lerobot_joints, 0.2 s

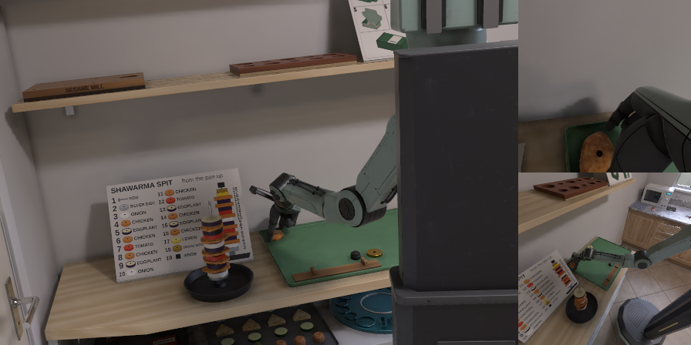R joints -39 32 59 -27 -56 73, 694 427 907, 14 33 -93, 95 -32 3, 55, tips 20 5 148, 19 107 150, 8 52 89, -13 48 79. Torso joints 748. Base. Camera -1034 226 1617, 95 13 -28, 11 -99 -9
{"j1.pos": -39.2, "j2.pos": 32.5, "j3.pos": 58.9, "j4.pos": -27.0, "j5.pos": -56.3, "j6.pos": 72.8, "grip.pos": 48, "thumb_x.pos": 19.8, "thumb_y.pos": 5.2, "thumb_z.pos": 148.5, "index_x.pos": 19.3, "index_y.pos": 106.7, "index_z.pos": 150.2, "middle_x.pos": 8.1, "middle_y.pos": 52.5, "middle_z.pos": 89.1, "ring_x.pos": -13.2, "ring_y.pos": 48.3, "ring_z.pos": 79.3, "t1.pos": 748.3, "forward.pos": 0.0, "left.pos": 0.0, "turn_left.pos": 0.0}

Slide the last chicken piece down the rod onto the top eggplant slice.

{"j1.pos": -39.2, "j2.pos": 33.0, "j3.pos": 56.7, "j4.pos": -27.6, "j5.pos": -54.7, "j6.pos": 73.9, "grip.pos": 48, "thumb_x.pos": 19.7, "thumb_y.pos": 5.2, "thumb_z.pos": 148.4, "index_x.pos": 19.3, "index_y.pos": 106.7, "index_z.pos": 150.2, "middle_x.pos": 8.1, "middle_y.pos": 52.4, "middle_z.pos": 88.8, "ring_x.pos": -13.1, "ring_y.pos": 48.1, "ring_z.pos": 78.8, "t1.pos": 748.3, "forward.pos": -0.2, "left.pos": -0.1, "turn_left.pos": 0.0}
